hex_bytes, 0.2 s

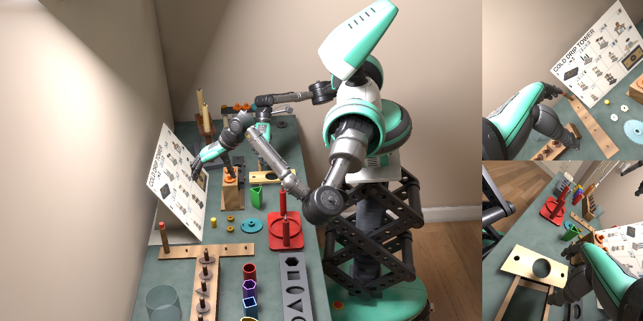R 16 1123 1749, -1 100 0, -19 0 -98, 86, tips 15 -4 124, 24 97 125, 6 97 125, -10 40 66, -21 39 60. L -152 918 1346, 0 100 0, 98 0 -21, 96, tips 15 12 123, 21 -106 124, 4 -106 125, -12 -107 122, -28 -104 102. Base. Camera 1226, -4 54 84, 100 8 0

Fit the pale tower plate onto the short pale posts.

8D58A99267FF81568C1B2800800800800800800800800800800800800800800800800800800800800800000800800800800800800800800800800800800800800800800800800
